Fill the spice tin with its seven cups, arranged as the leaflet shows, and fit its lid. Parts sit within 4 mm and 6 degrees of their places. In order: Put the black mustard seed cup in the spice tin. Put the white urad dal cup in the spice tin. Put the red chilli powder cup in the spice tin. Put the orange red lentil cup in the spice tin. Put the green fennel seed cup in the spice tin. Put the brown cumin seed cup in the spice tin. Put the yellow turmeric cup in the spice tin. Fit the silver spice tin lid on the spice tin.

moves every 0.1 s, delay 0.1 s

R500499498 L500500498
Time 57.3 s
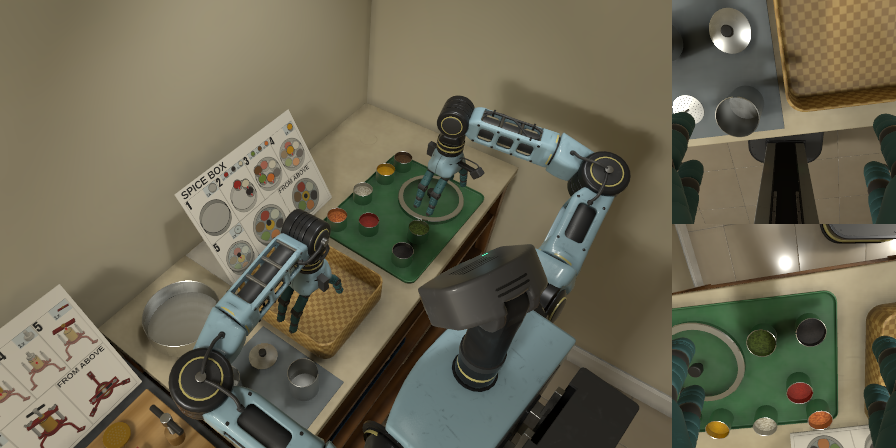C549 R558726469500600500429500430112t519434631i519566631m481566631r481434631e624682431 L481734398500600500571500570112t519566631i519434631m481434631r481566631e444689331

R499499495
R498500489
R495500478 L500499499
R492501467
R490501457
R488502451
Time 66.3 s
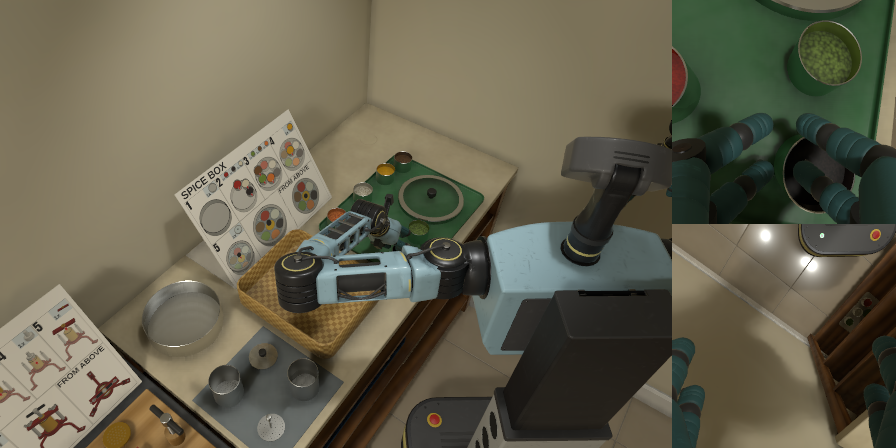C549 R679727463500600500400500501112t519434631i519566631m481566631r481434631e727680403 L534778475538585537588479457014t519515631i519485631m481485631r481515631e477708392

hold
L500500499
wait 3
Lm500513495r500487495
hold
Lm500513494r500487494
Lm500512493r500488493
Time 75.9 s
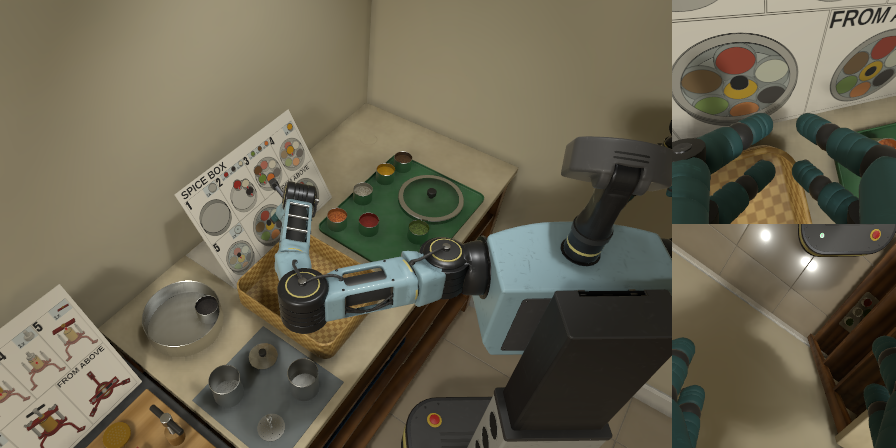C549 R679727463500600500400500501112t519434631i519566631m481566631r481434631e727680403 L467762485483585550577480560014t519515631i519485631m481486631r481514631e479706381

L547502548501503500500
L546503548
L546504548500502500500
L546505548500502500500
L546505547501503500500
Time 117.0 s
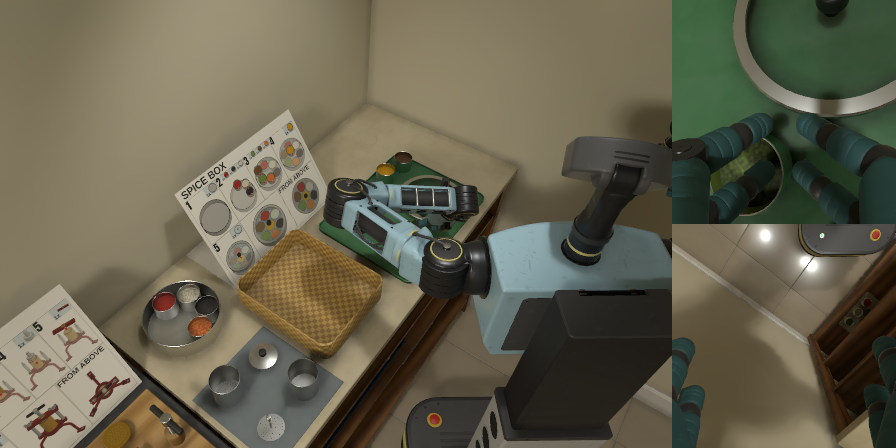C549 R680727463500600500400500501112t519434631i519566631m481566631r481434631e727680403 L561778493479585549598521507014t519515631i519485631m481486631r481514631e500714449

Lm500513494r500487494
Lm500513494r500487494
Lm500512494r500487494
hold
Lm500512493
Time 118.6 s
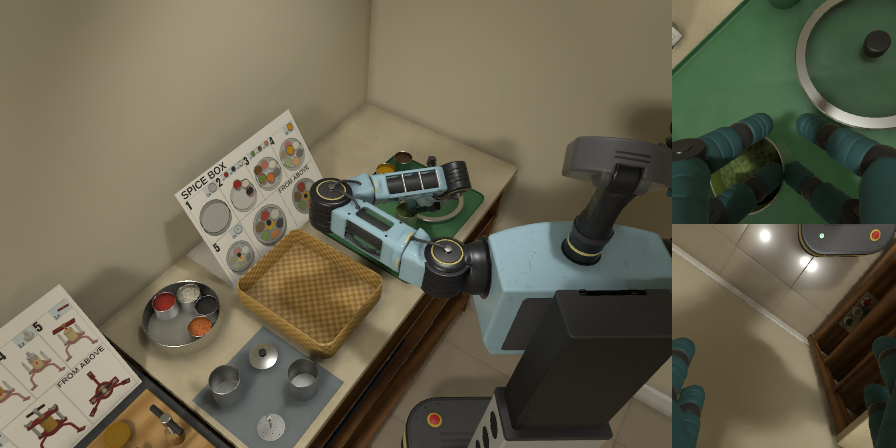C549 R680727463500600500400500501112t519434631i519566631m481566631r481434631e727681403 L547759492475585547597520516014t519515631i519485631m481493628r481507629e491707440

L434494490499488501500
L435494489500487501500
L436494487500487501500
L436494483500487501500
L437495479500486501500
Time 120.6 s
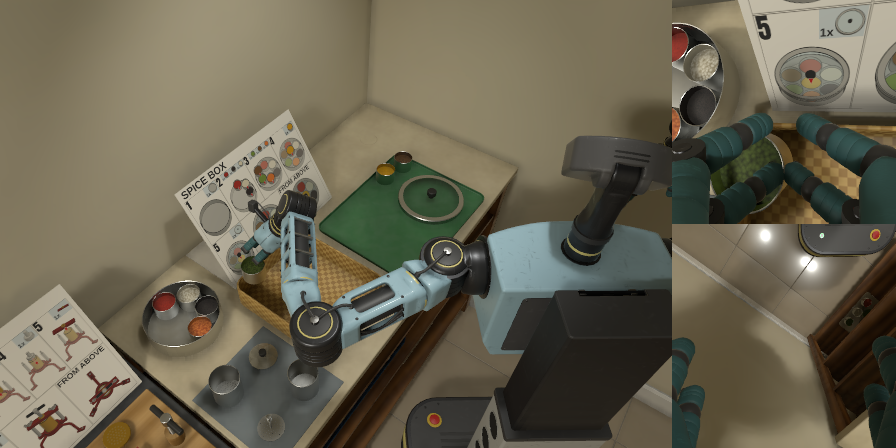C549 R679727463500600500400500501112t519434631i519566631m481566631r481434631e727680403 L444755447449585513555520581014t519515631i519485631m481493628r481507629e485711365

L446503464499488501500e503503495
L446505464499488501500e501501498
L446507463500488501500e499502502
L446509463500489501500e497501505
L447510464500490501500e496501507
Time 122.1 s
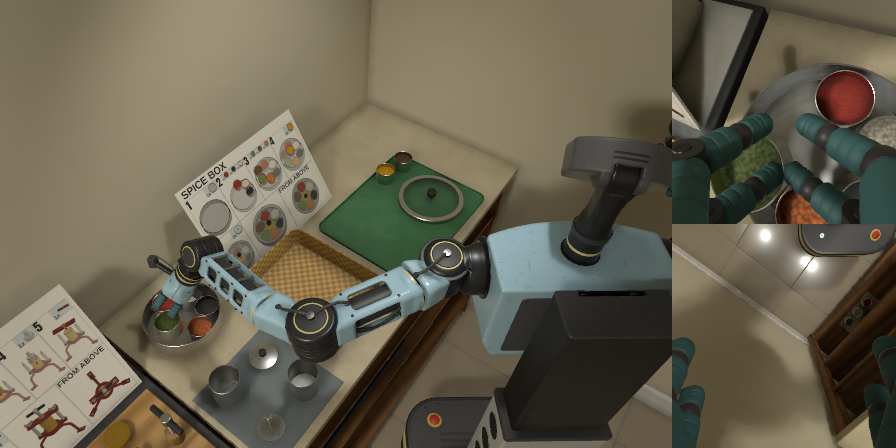C549 R679727463500600500400500501112t519434631i519566631m481566631r481434631e727680403 L396763416448585497527520594014t519515631i519485631m481493628r481507629e484713368

L501499500
L501500500
L502504500
L502511499
L502519498
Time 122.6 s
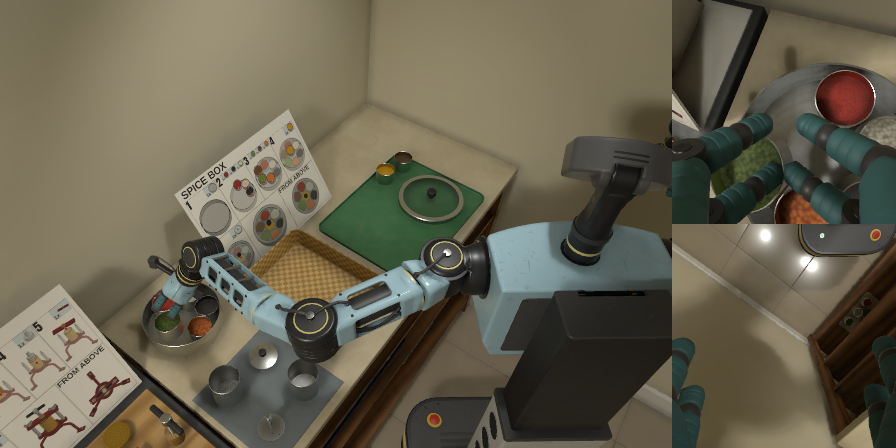C549 R679727463500600500400500501112t519434631i519566631m481566631r481434631e727680403 L396764416447585497527521594014t519515631i519485631m481493628r481507629e484713368

L502526498
L502528498
L502526497
L503519497e499505501
L503513497e500506500
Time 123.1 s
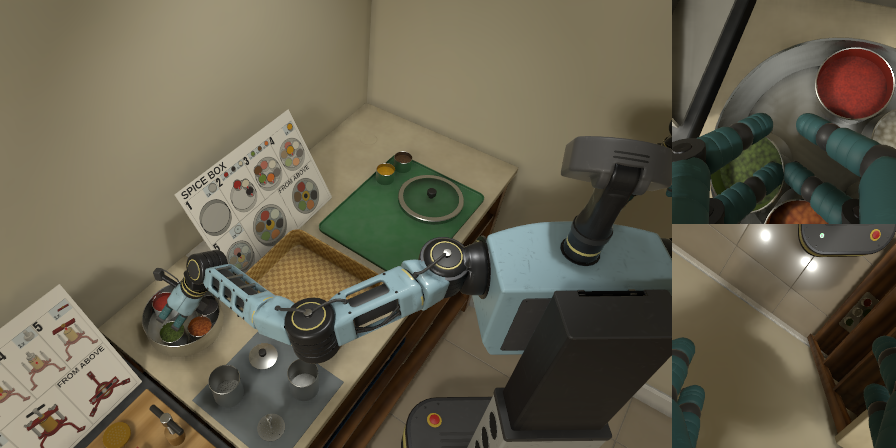C549 R679727463500600500400500501112t519434631i519566631m481566631r481434631e727680403 L397776415447585497527521594014t519515631i519485631m481493628r481507629e484714369

L502507498
hold
L501500499
hold
hold
hold
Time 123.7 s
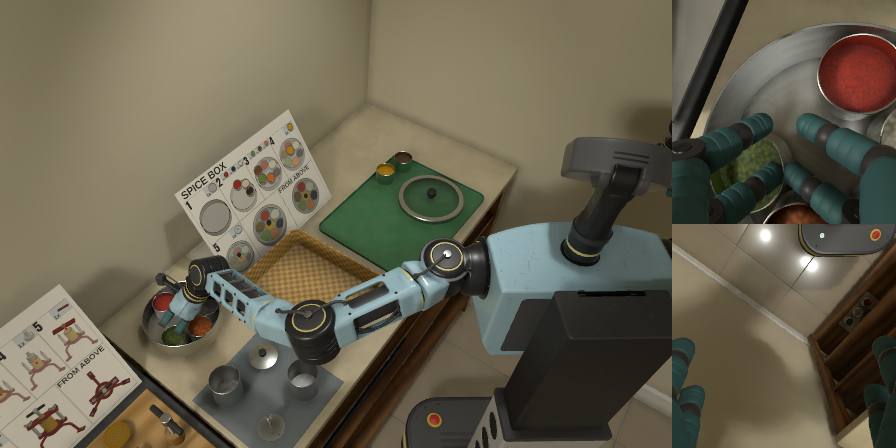C549 R679727463500600500400500501112t519434631i519566631m481566631r481434631e726680403 L397778414447585497527521594014t519515631i519485631m481493628r481507629e484715369

hold
L502498500
hold
hold
L502499499
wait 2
Lm500492501r500506501
Lr500508500
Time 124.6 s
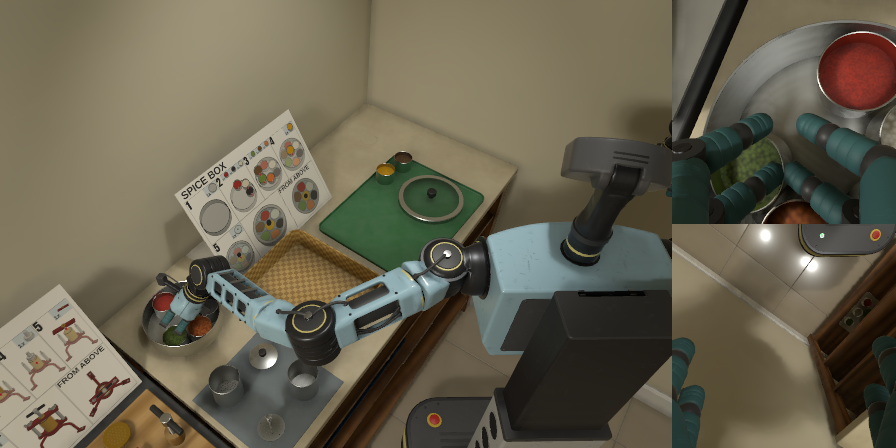C549 R679727463500600500400500501112t519434631i519566631m481566631r481434631e726680403 L397778414447585497527521594014t519515631i519485631m481493628r481507629e484715368

Lm500493500r500507500
Lm500494501r500508501
Lm500498501r500503501
Lm500500502r500500502
hold
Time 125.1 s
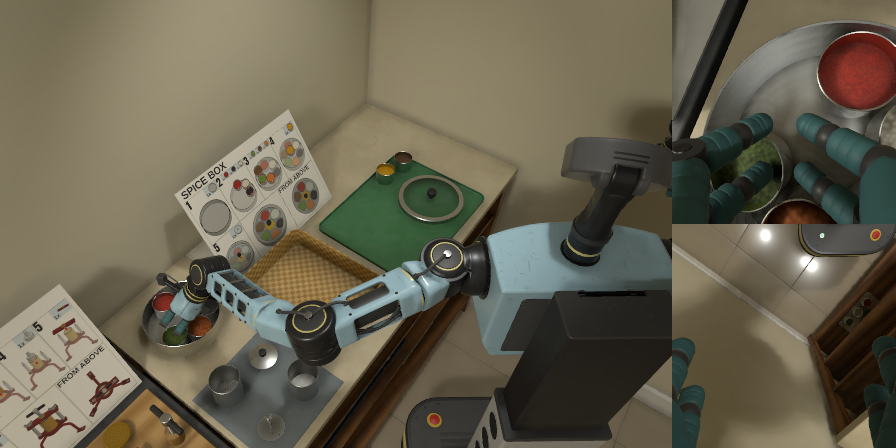C549 R679727463500600500400500501112t519434631i519566631m481566631r481434631e726680403 L398778414447585497527521594014t519515631i519485631m481484630r481516630e484715368

hold
Lr500499500
Lm500501500
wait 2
L501490500
L502480501
L508466506500502500500
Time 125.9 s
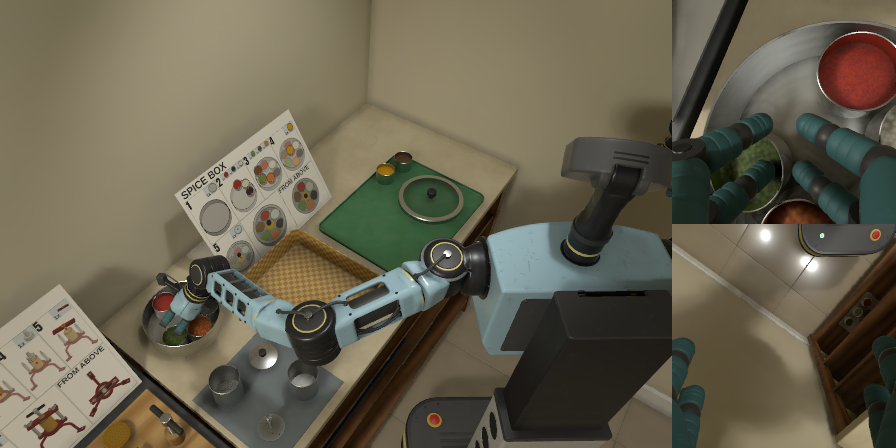C549 R679727463500600500400500501112t519434631i519566631m481566631r481434631e726680403 L398778414447585497527521594014t519515631i519485631m481486631r481514631e484715368

L516459513500505500500e504495491
L529465526500509500500
L540477536500511500500
L548488543499512500500
L550492545500512500500e501499498
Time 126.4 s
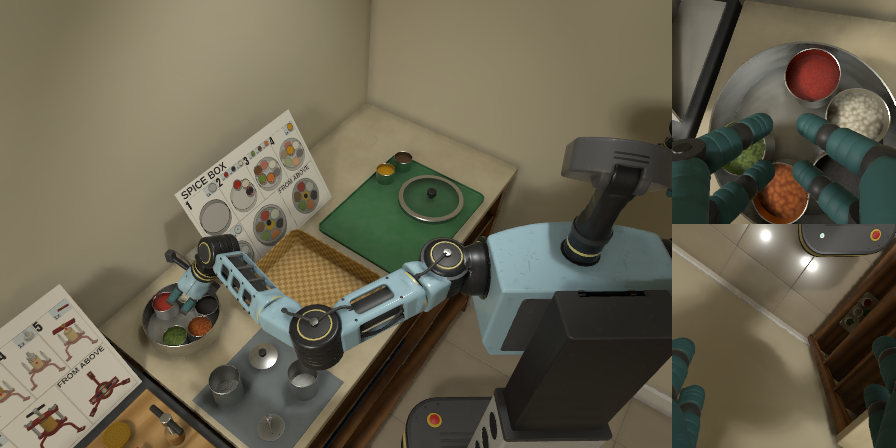C549 R679727463500600500400500501112t519434631i519566631m481566631r481434631e726680403 L406764422447585501535521591014t519515631i519485631m481486631r481514631e486713365

L551494547500513500500e499501502
L551495547500514499500e497501505
L551497547500515499500e495500509
L551499547500516499500
L551499547500516499500
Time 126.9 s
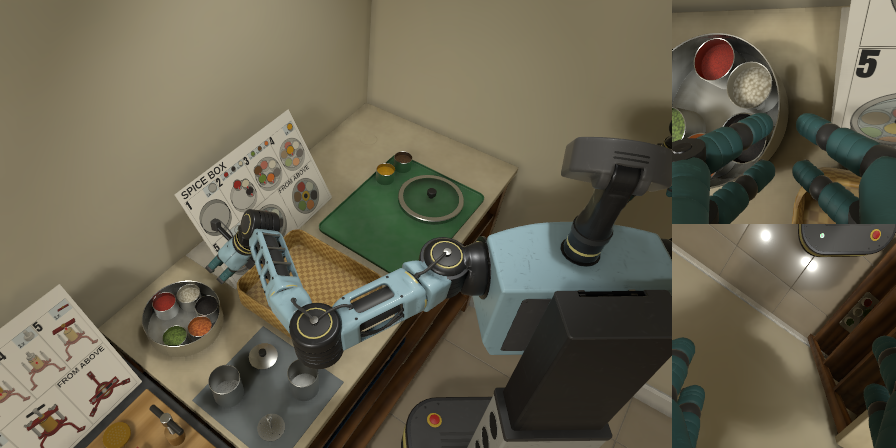C549 R679727463500600500400500501112t519434631i519566631m481566631r481434631e726680403 L427762442448584511552522583014t519515631i519485631m481486631r481514631e485712365

L550500547500516499500
L550500547501517499500
L550500547501517499500e490500525
L551500547501518499500e490501528
L551500546500518499500e490501532
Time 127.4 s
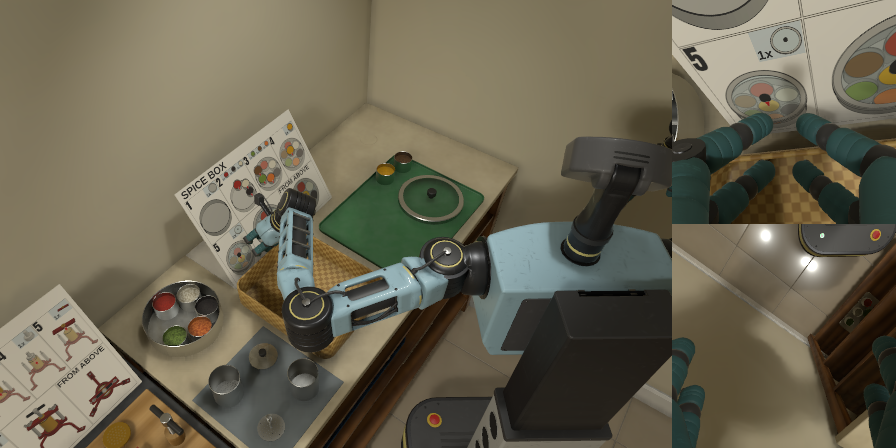C549 R679727463500600500400500501112t519434631i519566631m481566631r481434631e726680403 L448762462452585523570521568014t519515631i519485631m481486631r481514631e481710374

L550500546500518500500
L550500546500518500500
L550500545501518500500
L550501545501519499500
L550501545501519499500
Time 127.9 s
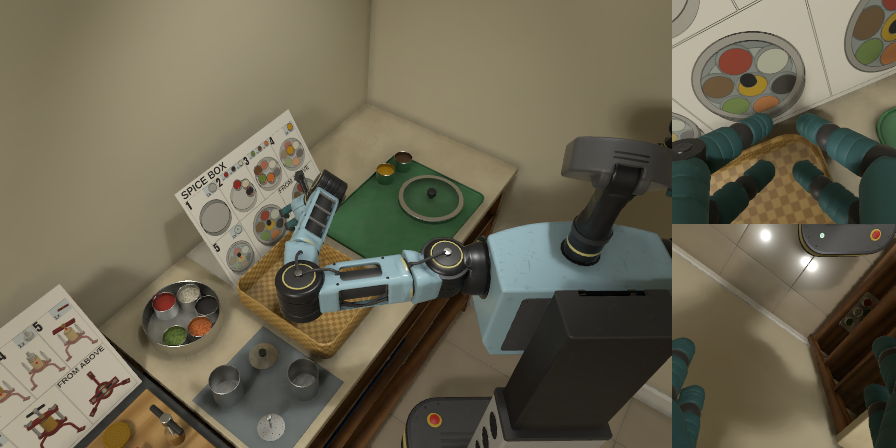C549 R679727463500600500400500501112t519434631i519566631m481566631r481434631e726680403 L470762483459585534585522547014t519515631i519485631m481486631r481514631e477709389

L550502545500519499500
L550502545500518499500
L550502545500518500500
L550502545501518500500
L550501545501518500500
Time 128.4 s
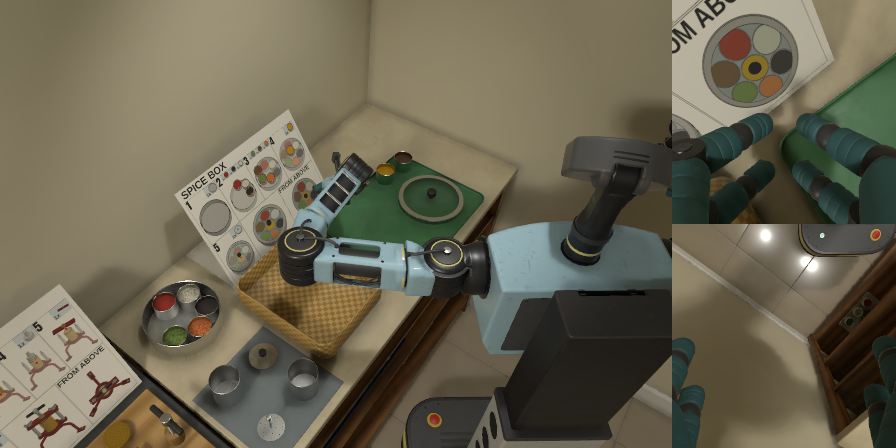C549 R679727463500600500400500501112t519434631i519566631m481566631r481434631e726680403 L492763503471585543595521523014t519515631i519485631m481486631r481514631e478708409

L550501546501518499500
Re500500499 L549501546501518499500e519496548
L549502545501517499500
L549501545501517500500
L550501545501516500500
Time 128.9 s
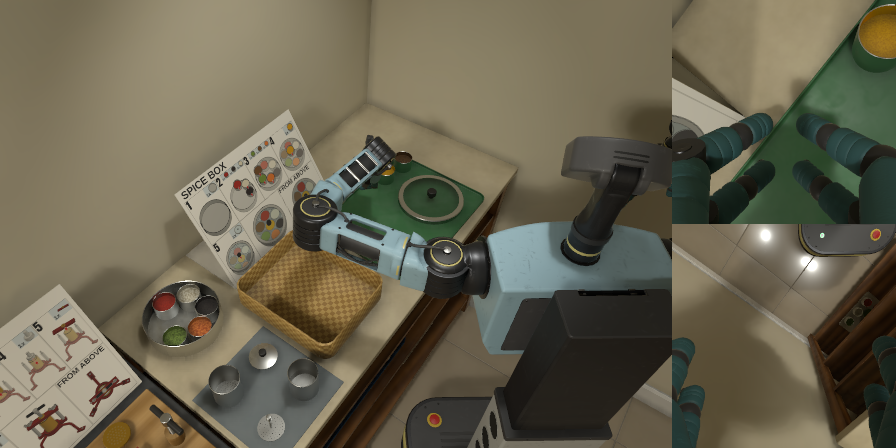C549 R679727463500600500400500501112t519434631i519566631m481566631r481434631e726680403 L514764523483585549598521497014t519515631i519485631m481486631r481514631e485706430

L550501546501516500500
L549502546501515500500
L549502546501514499500
L549502546502514499500
L549502546502513499500
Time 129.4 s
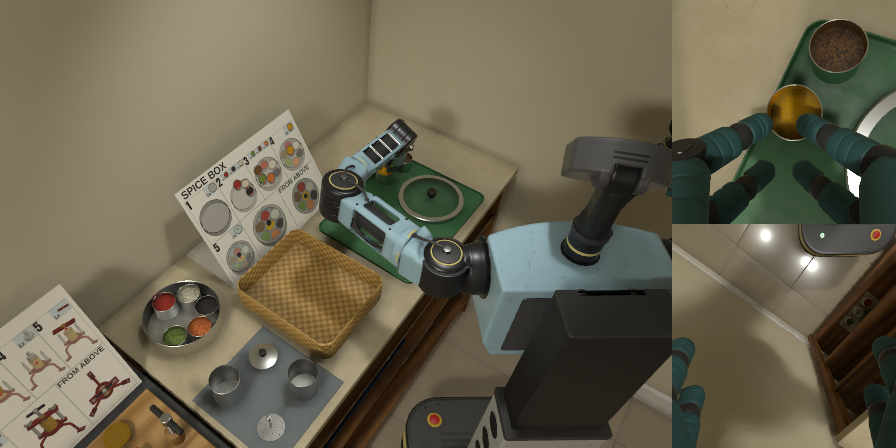C549 R679727463500600500400500501112t519434631i519566631m481566631r481434631e726680403 L536766543495586551595521475014t519515631i519485631m481486631r481514631e499707449

L548504545502512500500
L544507541501510500500
L533512531501508500500
L520516519502505500500
L507512508502503500500
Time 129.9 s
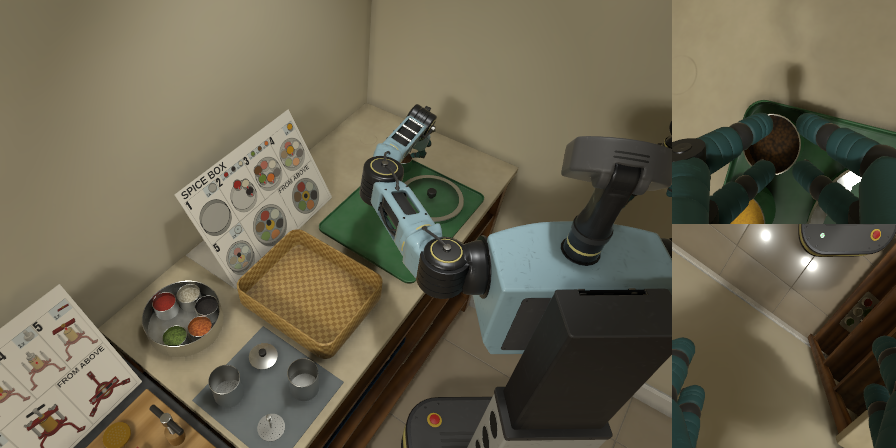C549 R680727463500600500400500501112t519434631i519566631m481566631r481434631e726680403 L556768561504586551589520459014t519515631i519485631m481486631r481514631e523711463

hold
hold
L498500499
L499500499
L499501499
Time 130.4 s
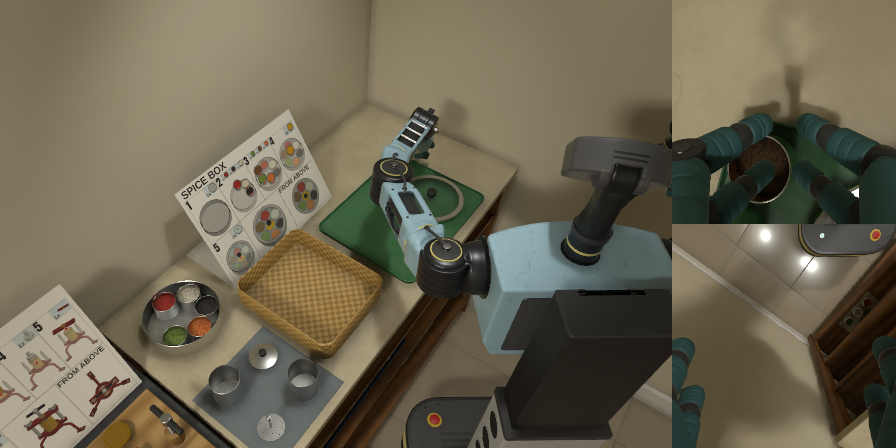C549 R679727463500600500400500501112t519434631i519566631m481566631r481434631e726680403 L558772563506585553588520457014t519515631i519485631m481486631r481514631e527713464

L500507499
L499514499
L500518499
L499517499
L499511498
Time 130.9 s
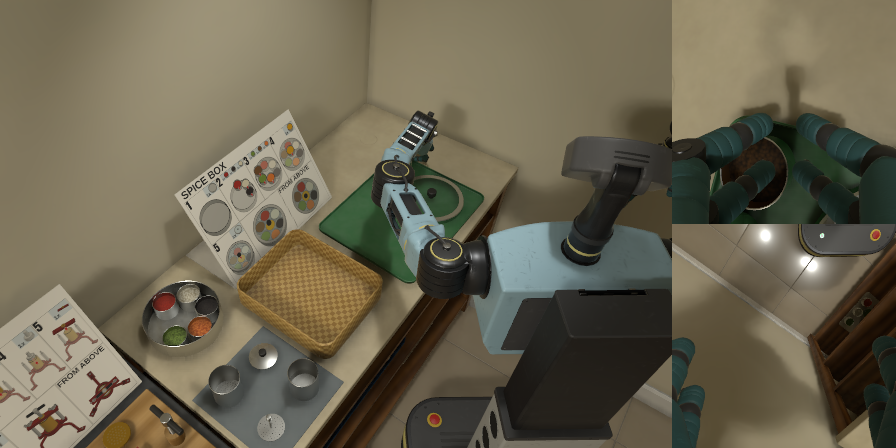C549 R680727463500600500400500501112t519434631i519566631m481566631r481434631e726680403 L558776564506585552588521457014t519515631i519485631m481486631r481514631e528715464

L499506498
hold
hold
Lm500500501
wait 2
Lm500499500r500487495
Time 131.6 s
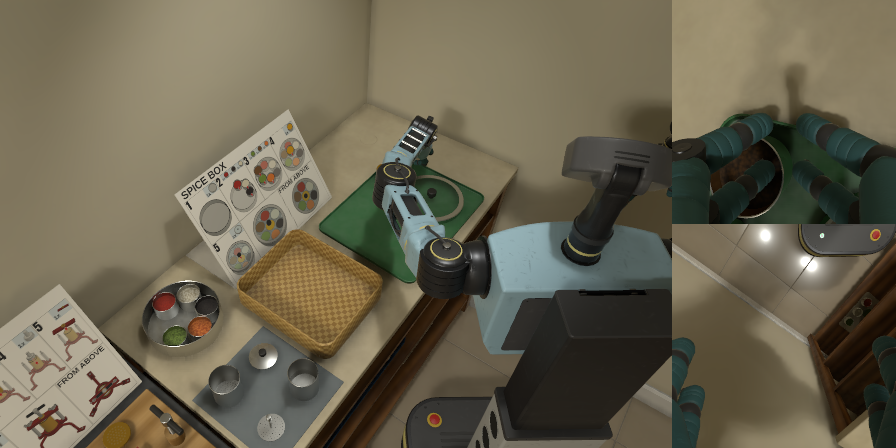C549 R680727463500600500400500501112t519434631i519566631m481566631r481434631e726680403 L558778563506585553588521457014t519515631i519485631m481486631r481514631e528717464

Lm500506500
L499500499m500513495r500487494
Lr500488494
Lr500488493
Lr500488493
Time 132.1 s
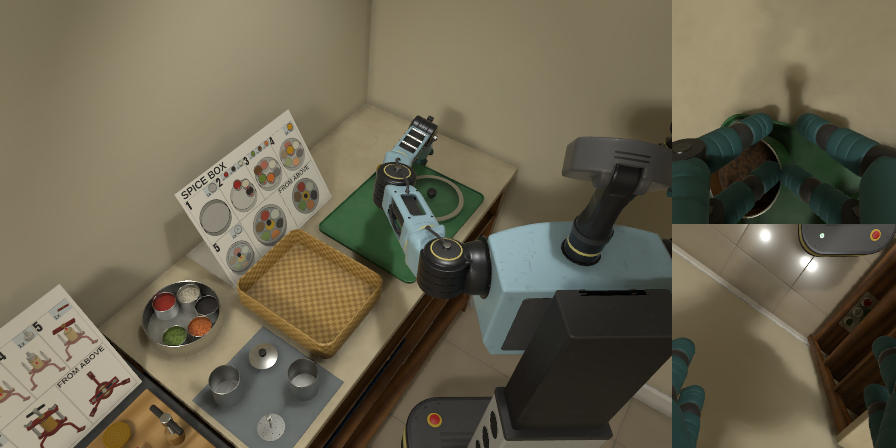C549 R680727463500600500400500501112t519434631i519566631m481566631r481434631e726680403 L558778563506585553588521457014t519515631i519485631m481491630r481504627e529717464

hold
hold
Lr500489494
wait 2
L499491499
L499479499
L497461497500499500500
L494450492500497500500
L481453480500495500500
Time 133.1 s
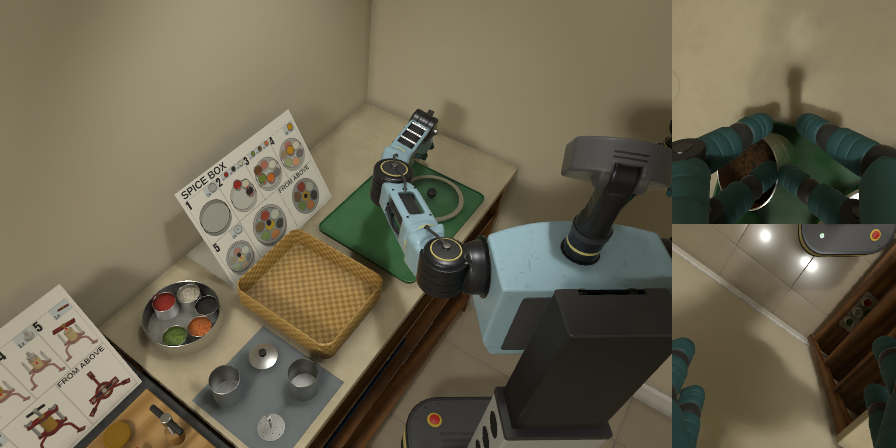C549 R679727463500600500400500501112t519434631i519566631m481566631r481434631e726680403 L558771563505585553588521458014t519515631i519485631m481490630r481503627e527714464

L468465466500494500500
L456481455500493500500
L451490450500493500500e443489465
L450495449499492500500e447491459
L451497449499492500500
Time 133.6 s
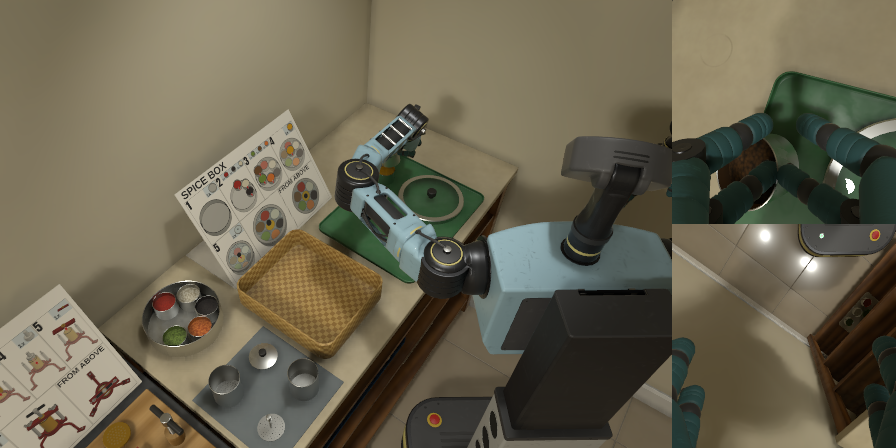C549 R679727463500600500400500501112t519434631i519566631m481566631r481434631e727680403 L543759548500584554592522467014t519515631i519485631m481490630r481503627e506706454

L451497449499491500500
L451497449498490500500
L450497449498490499500
L450497449499490500500
L450497450499490500500
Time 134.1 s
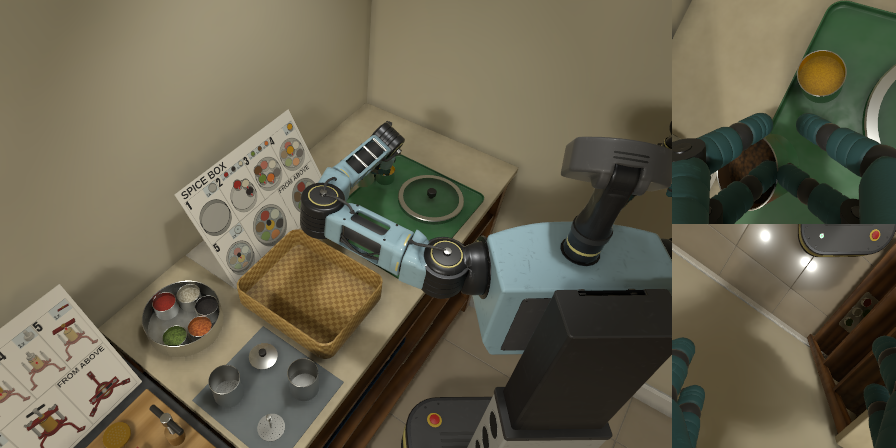C549 R679727463500600500400500501112t519434631i519566631m481566631r481434631e726680403 L521758527493584553596521479014t519515631i519485631m481490630r481503627e487705435

L451497450499489500500
L451497450499489500500
L451497450499489500500
L450497450499489500500
L450496450499488500500
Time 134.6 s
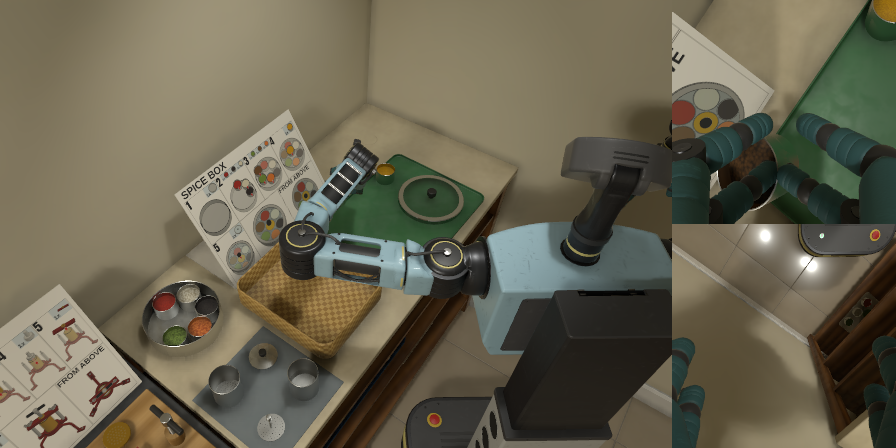C549 R679727463500600500400500501112t519434631i519566631m481566631r481434631e726680403 L500757506485584552598521494014t519515631i519485631m481490630r481503627e478707410

L450497450499488500500
L450497450499488500500e505510446
L450498450499489501500
L450498450499489501500
L451499450499489501500
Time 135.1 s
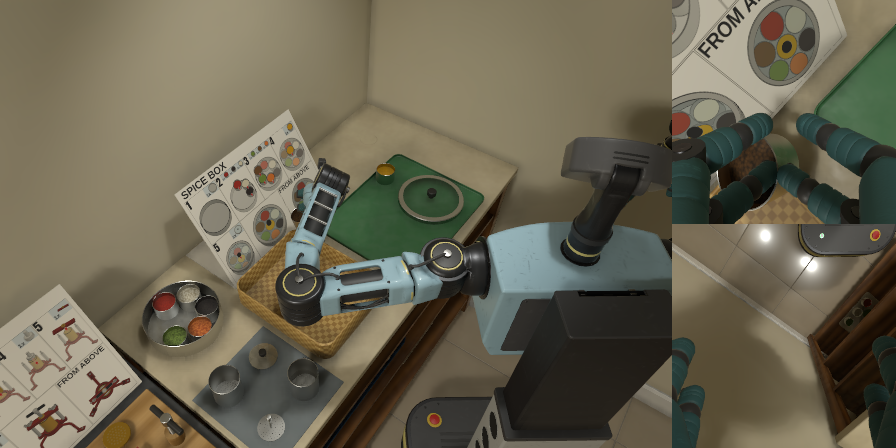C549 R679727463500600500400500501112t519434631i519566631m481566631r481434631e726680403 L478755486477584548597520510014t519515631i519485631m481490630r481503627e478711386

L450499450499488500500
L450499450500488500500e517506461
L450500450500489500500e518507464
L451500451500489501500e518507468
L451500451499490501500e517505472
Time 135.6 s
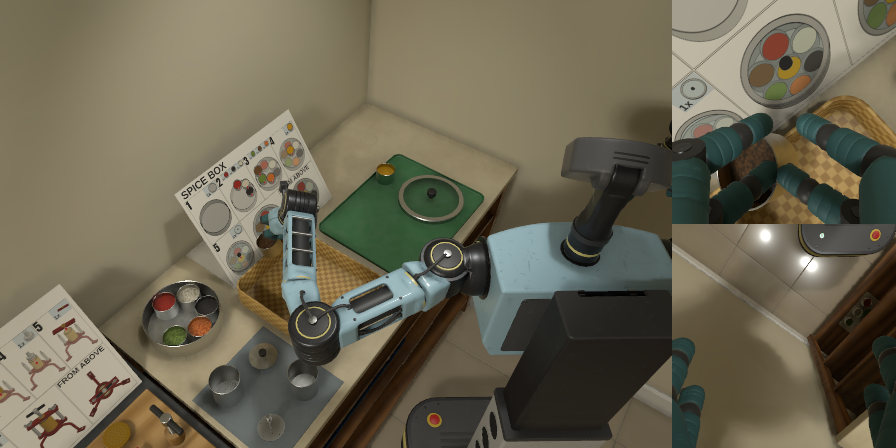C549 R679727463500600500400500501112t519434631i519566631m481566631r481434631e726680403 L456755465470585544594520526014t519515631i519485631m481490630r481503627e484713367

L450500452499489501500e515503477
L449500453500490500500e512502483
L447502456500490500500e508501489
L444503460500491500500e503501496
L442505463499491501500e498501503
